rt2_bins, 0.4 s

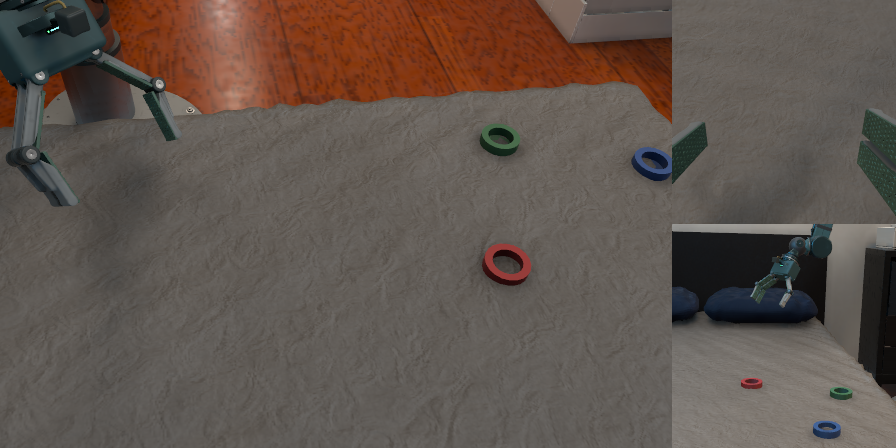R 839 169 191, 47 37 -80, 65 -76 3, 155. Camera 1438 286 745, -63 18 -75, 20 98 6

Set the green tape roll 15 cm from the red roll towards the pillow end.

0 123 200 122 127 126 140 34
